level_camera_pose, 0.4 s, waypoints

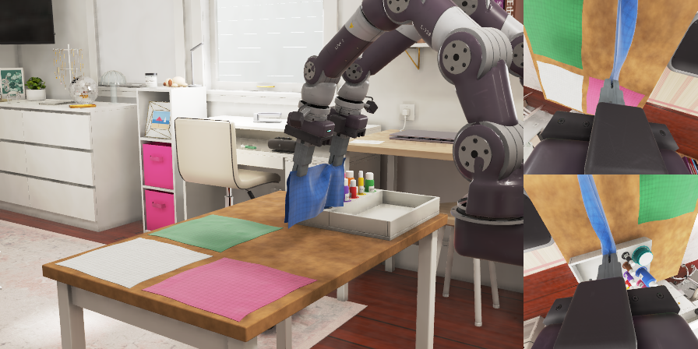R 175 267 1545, -19 97 15, -77 -25 58, 2. L 81 264 1411, -21 97 16, 77 26 -58, 2. Base. Camera 465, 0 19 98, 100 2 0
R544567636481597515423475558002 L520566603479597516577526442002 B500500500

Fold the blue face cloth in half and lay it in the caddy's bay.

R544567636480597515423475558000 L520566603479597515577526442000 B492400498
